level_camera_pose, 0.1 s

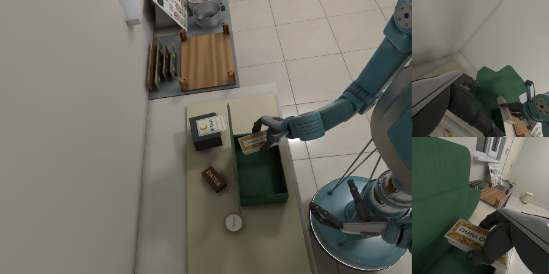R 47 834 458, -43 89 -18, -27 7 96, 51, tips 15 14 124, 21 79 126, 4 80 125. L 219 773 239, -41 9 91, 87 -24 42, 96, tips 15 12 123, 21 -106 124, 4 -106 125. Base. Camera 1001, -14 85 50, 99 16 0
R512708365457589482473507596051t500500500i500500500m500500500 L555693310459509591587476542096t500500500i500500500m500500500 B500500500

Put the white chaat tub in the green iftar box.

R509720363455588489488506599036t501510499i500493499m500496499
